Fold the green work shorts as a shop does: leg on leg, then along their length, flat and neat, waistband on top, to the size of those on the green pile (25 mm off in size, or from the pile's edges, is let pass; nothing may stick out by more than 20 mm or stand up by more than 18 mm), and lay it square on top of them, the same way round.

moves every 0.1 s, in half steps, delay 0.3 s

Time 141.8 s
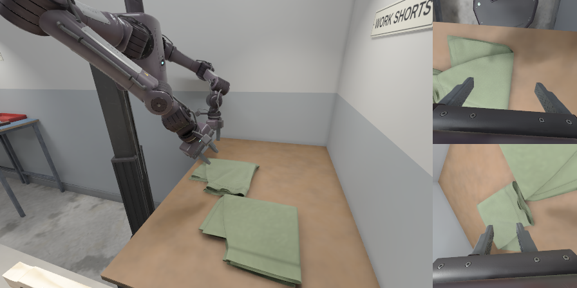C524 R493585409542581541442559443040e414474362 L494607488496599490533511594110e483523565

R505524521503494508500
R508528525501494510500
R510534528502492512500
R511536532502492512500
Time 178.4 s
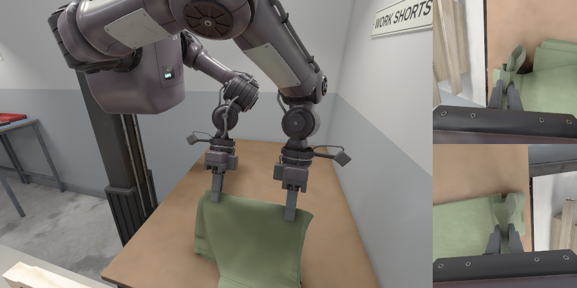C524 R539590338490596475465473410012e499483316 L496590355485591461533542584008e526533453

R508510529 L507510527500498500500
R508508531500498500500 L506510530
R508510531 L506512530
R506512532499498498500 L508512529502500499500
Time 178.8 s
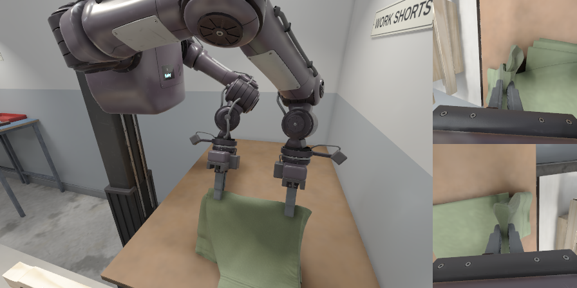C524 R541592344490596475465473410012e502485320 L498592360485591461533541585008e526533459

R508512531 L508514529502498499500
R508514531 L508516529
R509516533502498499500 L508516531
R509516533504498499500 L506518532502498499500
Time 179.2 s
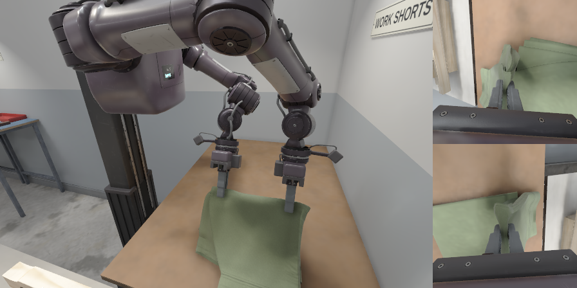C524 R543595350490596474467473410012e505488326 L500595366486591462532541585008e526534465

R508518531 L506518532
R508518531502498499500 L508518529e499496528
R508518531504498499500 L507520527e499496528
R508518529 L507520527502500499500
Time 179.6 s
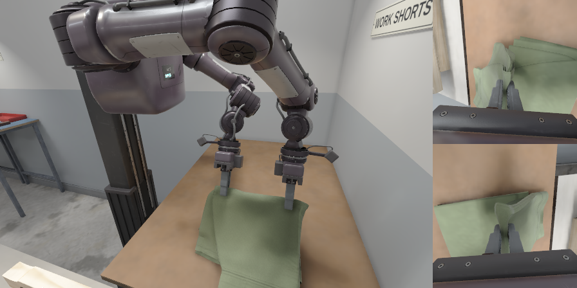C524 R545599357491597475467474409012e508491331 L502599373487592462531540586008e525536472

R508518529 L505520528502498499500
R507518527501500497500 L505520528
R506518525503500497500 L506518525502500499500
R506518523 L506518523504500499500
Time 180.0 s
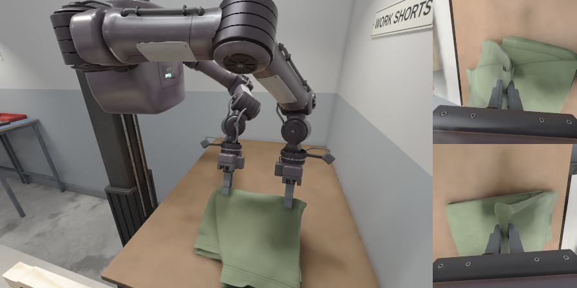C524 R547604364492597477468476408012e509495337 L504604379487592463531539587008e524535478

R506518523502498499500 L506520523
R506518523502498499500 L506520523504500499500
R506518523502500499500 L505518521
R505516521504500499500 L504516520504500499500
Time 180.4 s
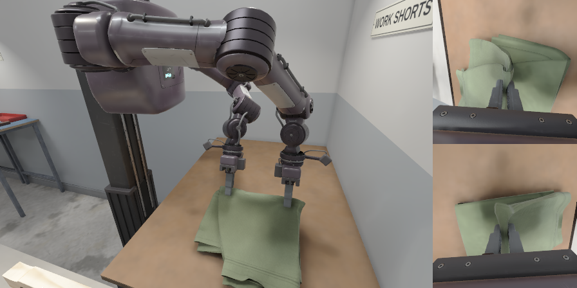C524 R549608370493597478468477408012e511499342 L506608385488593464530538588008e523536483

R503514520 L503516520504500499500
R504514518 L504516518504498499500
R503514516501500497500 L503516516504498499500
R503514514 L503514514504500499500
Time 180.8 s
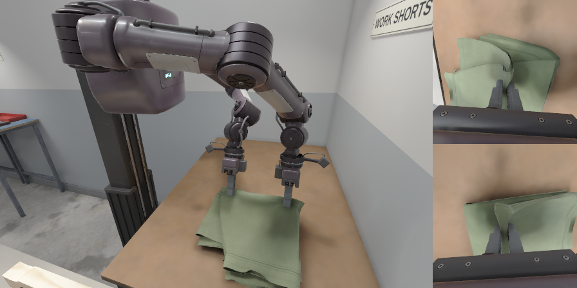C524 R551613375493598480469479407012e511503347 L508613390489594467531535588008e522536486

R502512512502500499500 L503512514
R502510512 L502512512504500499500
R501508510502500499500 L501510510
R499504504
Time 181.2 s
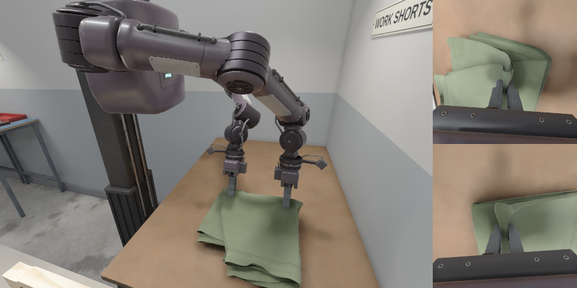C524 R552616378494598481468480407012e511506351 L509616393490595469530533590008e521536488

R498500501 L499500503
hold
hold
hold
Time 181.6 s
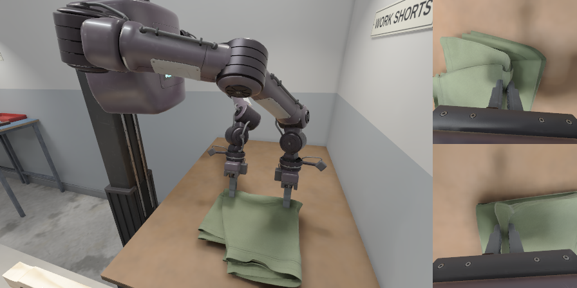C524 R553619380494598482468481407012e511508354 L510619395490595470530531590008e520536489

hold
L497500497
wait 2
L497498499
hold
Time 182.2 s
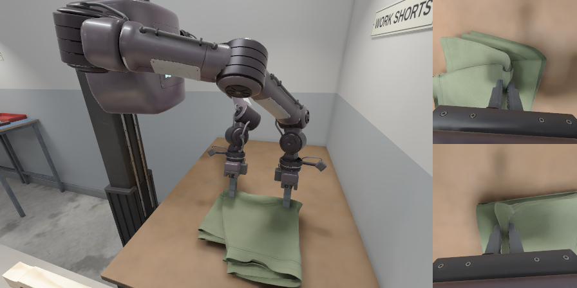C524 R553619381494598482469481407012e511508354 L510619395490595470530531590008e520537489

hold
R499502503 L499502504502500499500
R501506508502500499500 L501506508
R501508510 L501508510504500499500e506494498
R501508510502500499500 L501510510
R502508512503500497500 L501512510504500499500
R501510510 L502512512504500499500
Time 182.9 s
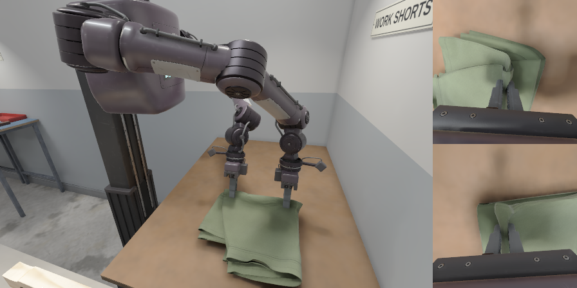C524 R553620381494598482469481407012e511509355 L510620396491595471530530590008e520537489

R501510510504500499500 L502510512504500499500
R501510510 L502512512504500499500
R501512508 L501512510504500499500
R501512508502500499500 L501512508504502499500
